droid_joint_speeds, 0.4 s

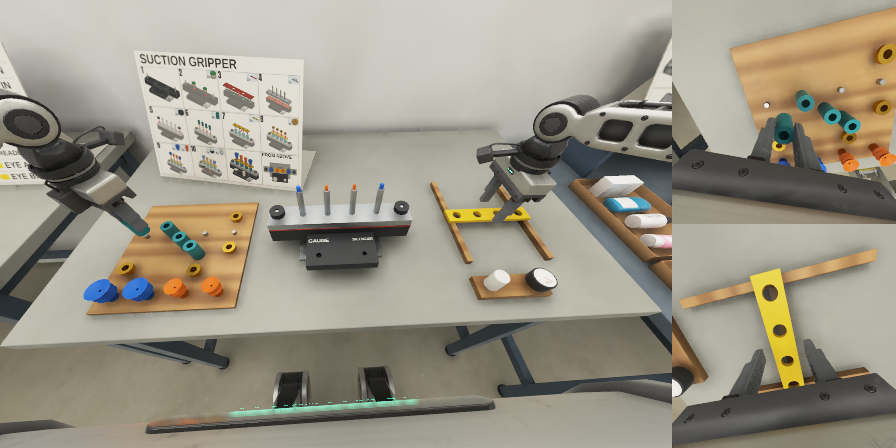R joints 100 66 -116 92 94 -73 -65, 447 -387 38, 0 0 -100, 100 0 0, 54. L joints 101 74 -108 103 91 -82 3, 413 384 77, 0 0 -100, -43 -90 0, 24. Torso joints 388. Base. Head -3 52. Camera 115 -4 426, 61 -3 -79, -5 -100 0

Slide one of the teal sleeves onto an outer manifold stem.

[0.00, 0.00, 0.00, 0.00, 0.00, 0.00, 0.00, 0.51, 0.13, -0.36, 0.24, 0.27, 0.18, -0.27, 0.63, 0.87, 0.000, 0.000, 0.000, 0.000, 0.00, 0.00]
